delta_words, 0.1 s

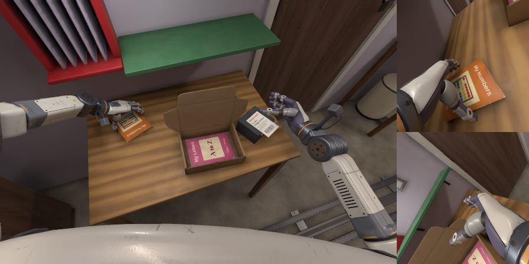R 239 489 435, -84 12 52, 54 24 81, 96, tips 15 -12 123, 21 106 124, 4 106 125, -13 107 122, -28 104 102. L -312 697 510, 3 100 2, -73 4 -68, 96, tips 15 26 115, 21 -119 116, 4 -120 117, -12 -120 113, -28 -117 93. Base. Head 3 57. Camera 731, 0 84 55, 100 0 0

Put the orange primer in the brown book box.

R near 1 tipaway 0 L left 4 down 2 away 8 cw 2 tipleft 1t500500500i500500500m500500500l500500500 B500500500
